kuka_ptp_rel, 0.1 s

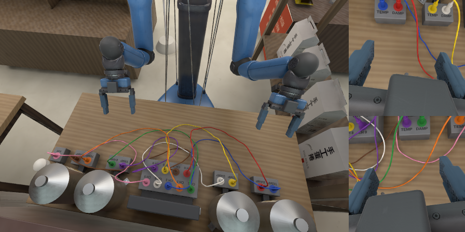R joints 6 6 135 10 -100 -9, 530 -226 998, 66 9 -74, 15 -99 0, 93. L joints 27 11 128 24 -102 -23, 531 347 999, 66 -11 -74, -15 -99 1, 94. Torso joints 632. Base. Camera 818 39 1541, -47 -8 -88, -14 99 -2

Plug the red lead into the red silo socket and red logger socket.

END
